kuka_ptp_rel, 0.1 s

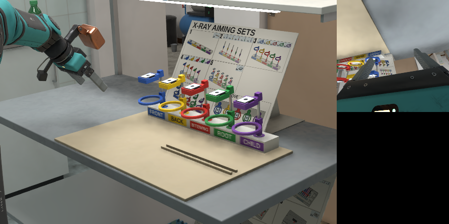R joints -68 3 100 -36 53 63, 427 631 127, 60 23 -77, -35 94 0, 110. Camera 92 -961 545, 32 90 -31, 94 -35 -4

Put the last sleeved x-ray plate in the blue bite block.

END
